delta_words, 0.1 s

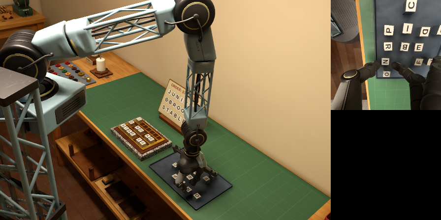R 153 1034 993, 3 100 3, 78 -4 62, 28, tips 0 -27 175, 30 122 160, 0 25 178, -30 123 159. Camera 1094, 3 56 83, 100 -5 0

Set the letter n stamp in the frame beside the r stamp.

R down 17 ccw 1 open 1t500499500i500503498m500500500r500502498
